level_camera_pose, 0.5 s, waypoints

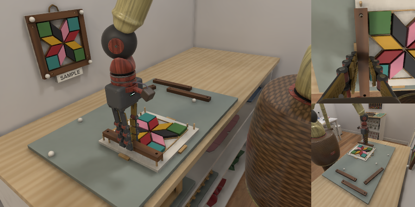R -89 397 544, 0 100 0, 60 0 80, 24. Base. Camera 477, -2 46 89, 100 4 0
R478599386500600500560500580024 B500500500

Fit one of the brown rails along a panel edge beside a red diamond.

R477602386500600500560500580000
